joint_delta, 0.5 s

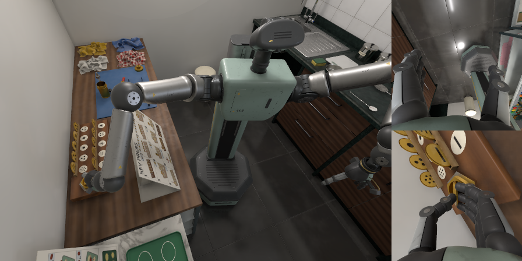R joints -50 131 -1 83 -69 5 42, 371 -740 861, -34 -59 -73, 28 68 -67, 0, tips 0 -9 145, 23 6 146, 0 7 147, -23 6 147. L joints -23 131 17 121 -59 25 -127, 435 372 935, 0 0 -100, 0 -100 0, 126, tips 0 76 145, 23 -74 147, 0 -74 147, -23 -74 147. Torso joints 636. Base. Camera 741 -310 1706, -61 5 -79, 4 100 4

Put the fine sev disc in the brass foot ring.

R498496497497504497497500t500508496i500496499m500494497r500497499 B500500500
